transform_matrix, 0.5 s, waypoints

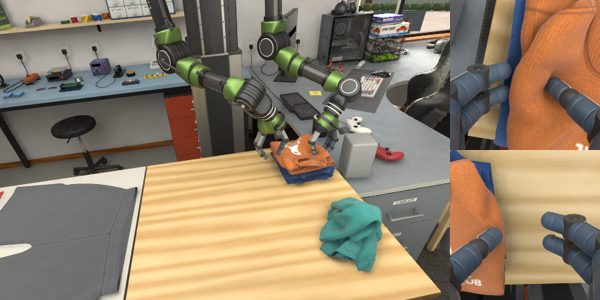R 399 121 111, 0 0 -100, 6 -100 0, 36, tips 0 -30 147, 12 23 146, -12 24 146. L 365 330 66, 2 -7 -100, 23 -97 7, 31, tips 0 27 147, 12 -21 147, -12 -21 146. Base. Camera 1134 -121 632, -83 9 -55, 16 99 -7
right matrix: 0.998 0.059 0.000 0.399 0.059 -0.998 0.000 0.121 0.000 0.000 -1.000 0.111; gripper: 0.036; thumb: 0.000 -0.030 0.147; index: 0.012 0.023 0.146; middle: -0.012 0.024 0.146
left matrix: 0.974 0.226 0.016 0.365 0.226 -0.972 -0.069 0.330 0.000 0.071 -0.998 0.066; gripper: 0.031; thumb: 0.000 0.027 0.147; index: 0.012 -0.021 0.147; middle: -0.012 -0.021 0.146
base: 0.000 0.000 0.000

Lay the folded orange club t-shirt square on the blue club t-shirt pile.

right matrix: 0.998 0.056 0.001 0.398 0.056 -0.998 -0.006 0.122 0.001 0.006 -1.000 0.110; gripper: 0.015; thumb: 0.000 -0.011 0.142; middle: -0.012 0.023 0.146
left matrix: 0.974 0.228 0.015 0.365 0.229 -0.972 -0.056 0.334 0.002 0.058 -0.998 0.065; gripper: 0.009; thumb: 0.000 0.005 0.140
